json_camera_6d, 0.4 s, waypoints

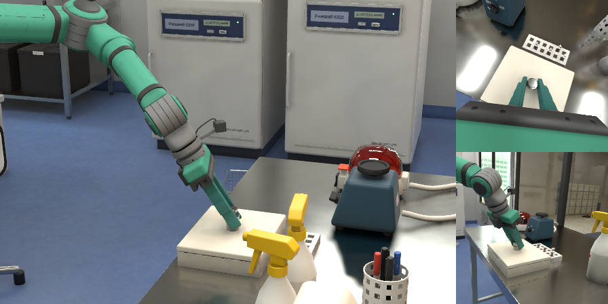R 13 147 1655, 52 81 27, -3 33 -94, 28. Camera 763, -1 -94 -33
{"arm": {"position": [0.013, 0.147, 1.655], "rotation": [0.853, -0.482, -0.199, -0.032, 0.333, -0.942], "gripper": 0.028}}

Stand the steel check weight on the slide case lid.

{"arm": {"position": [0.013, 0.147, 1.656], "rotation": [0.854, -0.481, -0.199, -0.032, 0.334, -0.942], "gripper": 0.075}}
